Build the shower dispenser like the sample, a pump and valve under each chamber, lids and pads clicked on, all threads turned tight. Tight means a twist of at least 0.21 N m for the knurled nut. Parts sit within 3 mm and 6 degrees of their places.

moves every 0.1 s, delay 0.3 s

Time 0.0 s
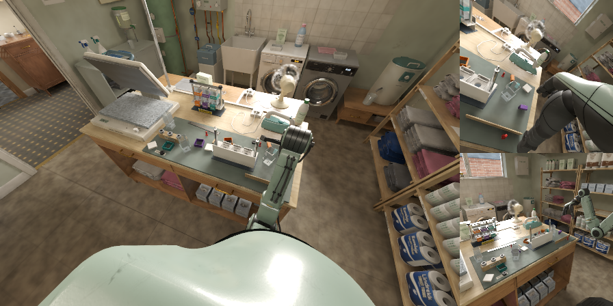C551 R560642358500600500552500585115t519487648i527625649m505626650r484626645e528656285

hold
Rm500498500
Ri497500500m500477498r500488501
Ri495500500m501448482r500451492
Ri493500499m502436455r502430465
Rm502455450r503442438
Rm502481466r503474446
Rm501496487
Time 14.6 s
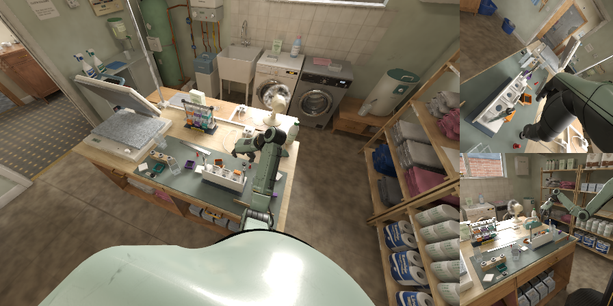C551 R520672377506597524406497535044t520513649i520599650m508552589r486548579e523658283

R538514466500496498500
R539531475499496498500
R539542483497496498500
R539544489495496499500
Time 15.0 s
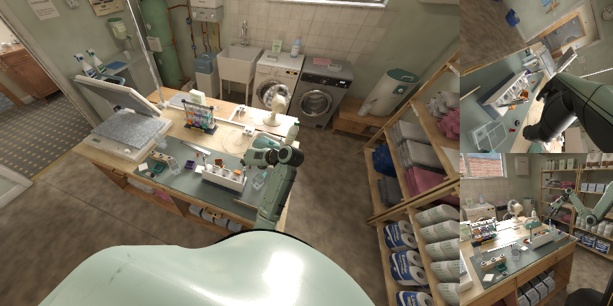C551 R534669361510591540405497530045t520512649i520600650m508552589r486548579e525663270

R536539494492497500500
R530531499487498501500
R525524503483498503500
R523523504482498503500
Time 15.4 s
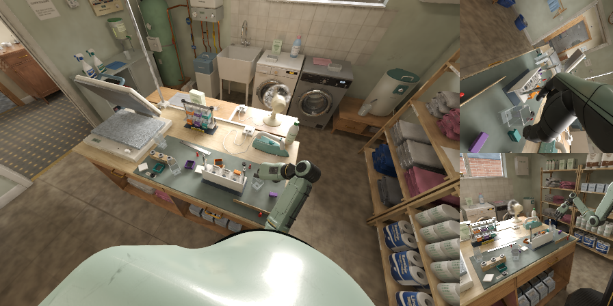C551 R550686354508593536403499524045t520512649i520600650m508552589r486548579e529662268

R519525503485498502500
R514527502488499502500
R512528502490499502500
R508529501493499501500
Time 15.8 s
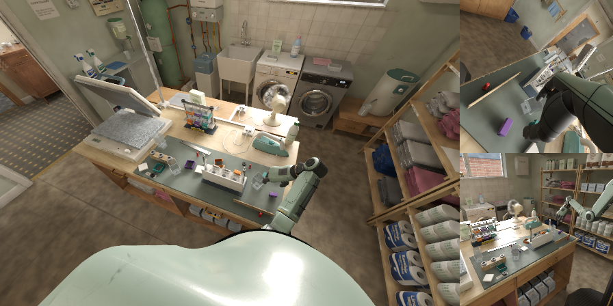C551 R561698354503599513402500520045t520512649i520600650m508552589r486548579e539655280

R503529501
R500524500
R500516500
R500508500
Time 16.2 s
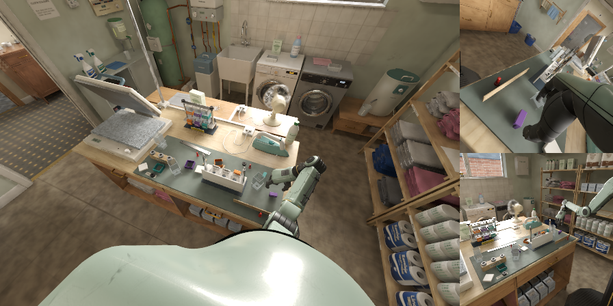C551 R565711354500600500402500518045t520512649i520600650m508552589r486548579e544650286

hold
hold
hold
hold
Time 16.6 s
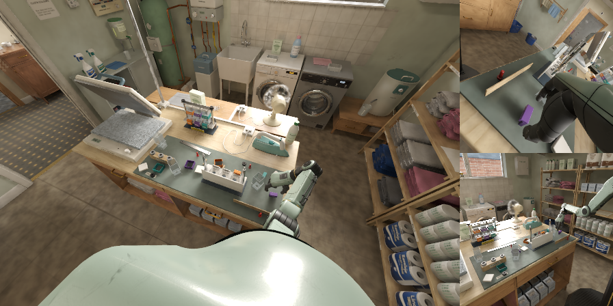C551 R565718354500600500402500518045t520512649i520600650m508552589r486548579e544650287

R501505499t500506500i500496500
R501510499499501500500t500507500i500495500
R501512500i500495500
R501511501t500504500i500495500
R500509500t500504500i500495500
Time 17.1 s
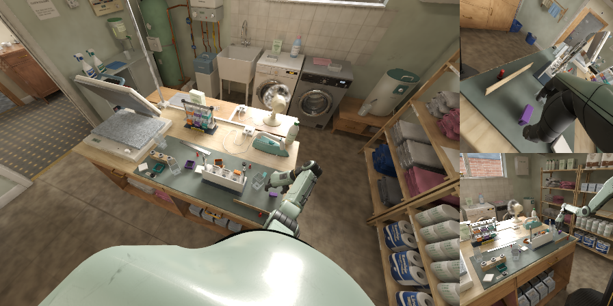C551 R566719354500600500402500519041t520515649i520598650m508552589r486548579e544650287

R500507500i500495500
Rt500503500i500496500
Rt500503500i500496500
Rt500503500i500496500
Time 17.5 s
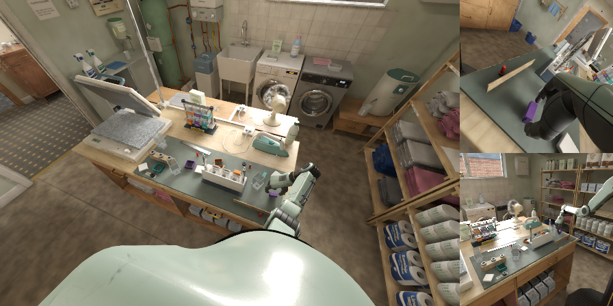C551 R566724354500600499402500519032t519521649i520591650m508552589r486548579e545649287

Rt500504500i500496500
Rt500504500i500496500
Rt500499500i500501500
Rt501510498i501490498m500500499r500501499
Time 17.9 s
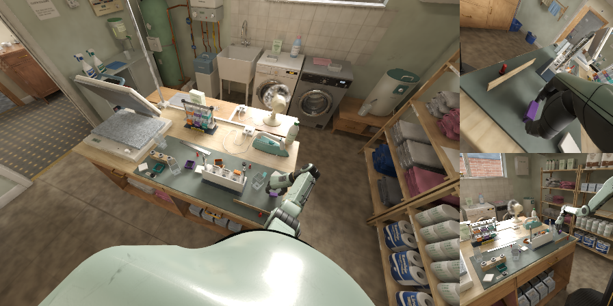C551 R566724354500600500402500519026t519524649i520587650m508552589r486548579e545649288

Rt502522495i503478495m500500496r500500497
R500497500t503531491i505470491r500500496
R500494500m500500496
R500491500t502531491i504470491m500500496r500500497
